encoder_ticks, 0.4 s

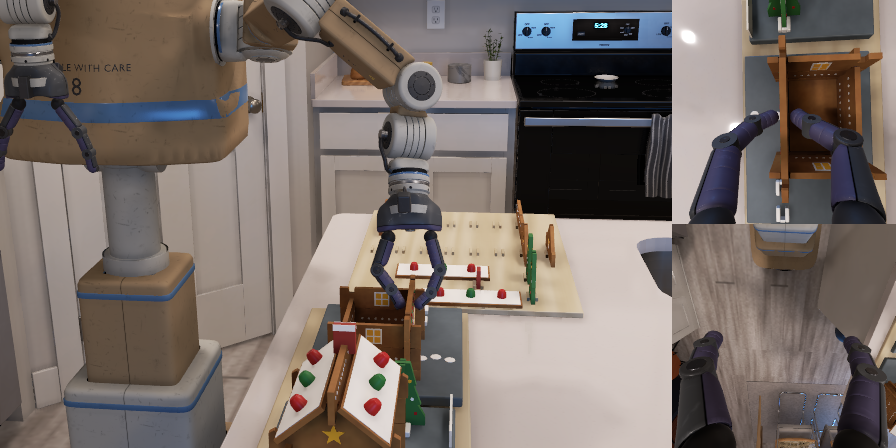R joints 126 -13 -106 79 -73 39 93, 347 8 290, 0 0 -100, 0 100 0, 126, tips 0 -74 146, 0 74 147. L joints 110 18 127 96 54 -13 -114, 413 555 117, 47 4 -88, 2 -100 -4, 12, tips 0 15 146, 0 -13 147. Torso joints 651. Base. Camera 1588 616 604, -94 -13 -30, -13 99 -2
3487,1902,847,2946,1215,2493,3102,126,0,-74,146,0,74,147,3294,2257,3494,3146,2667,1900,753,12,0,15,146,0,-13,147,651,0,0,2048

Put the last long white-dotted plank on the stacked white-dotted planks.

3487,1903,848,2947,1215,2493,3103,126,0,-74,146,0,74,147,3303,2254,3487,3153,2672,1904,750,22,0,19,146,0,-19,147,651,0,0,2048
